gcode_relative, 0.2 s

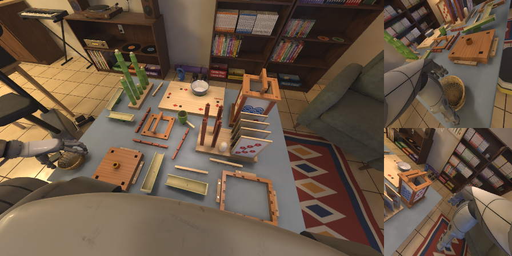R 472 -438 416, 0 0 -100, 99 17 0, 104, tips 9 -10 133, 25 112 135, 6 113 135, -11 113 131. L 218 593 49, -4 -8 -100, -77 64 -2, 104, tips 8 12 132, 25 -114 134, 6 -115 135, -11 -116 130. Base. Head 12 55. Camera 122 15 599, 56 12 -82, 21 -98 0

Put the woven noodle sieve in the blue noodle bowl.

T2 M100 (thumb) 0.4 -3.6 1.0
T2 M100 (index) 0.0 1.5 0.5
T2 M100 (middle) 0.0 1.1 0.5
T2 M100 (ring) 0.0 1.1 0.5
